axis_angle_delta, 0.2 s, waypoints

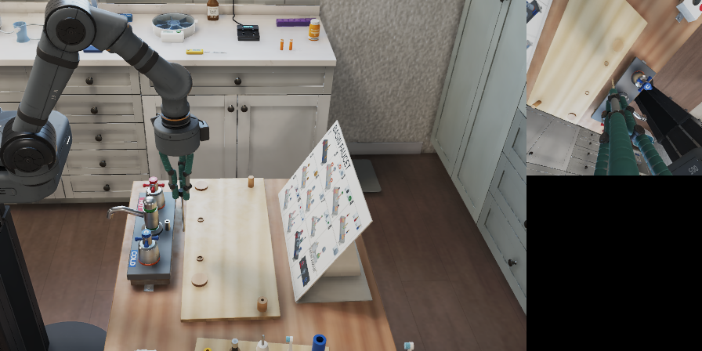R 453 -74 216, 1 -1 -100, -22 -98 1, 14. Base. Camera 532 -1168 1093, 9 79 -60, 100 -8 4

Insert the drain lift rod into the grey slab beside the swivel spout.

position: -3.1 3.2 0.5; rotation: 0.07 0.10 -0.99 6.8; gripper: 0.7
base: 0.0 0.0 0.0
